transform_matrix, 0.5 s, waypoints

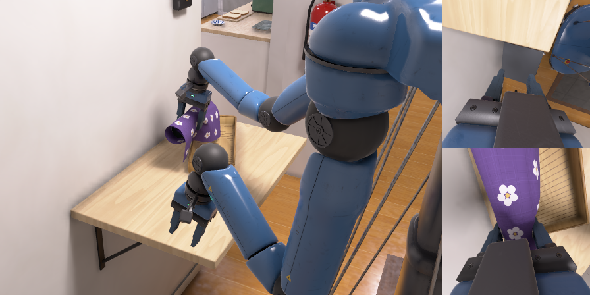R 632 -467 132, 19 0 -98, -98 -1 -19, 61. L 416 34 102, 28 -3 -96, -96 8 -28, 50. Base. Camera 28 864 828, 30 -83 -48, -93 -36 3
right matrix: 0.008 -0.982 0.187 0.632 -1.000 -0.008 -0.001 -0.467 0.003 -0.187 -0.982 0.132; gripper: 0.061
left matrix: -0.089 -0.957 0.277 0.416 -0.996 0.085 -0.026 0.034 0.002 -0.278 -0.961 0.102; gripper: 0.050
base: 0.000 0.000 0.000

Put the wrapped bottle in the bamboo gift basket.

right matrix: 0.315 -0.940 0.132 0.615 -0.949 -0.311 0.046 -0.519 -0.002 -0.139 -0.990 0.115; gripper: 0.052
left matrix: -0.089 -0.957 0.277 0.415 -0.996 0.084 -0.026 0.034 0.002 -0.278 -0.960 0.103
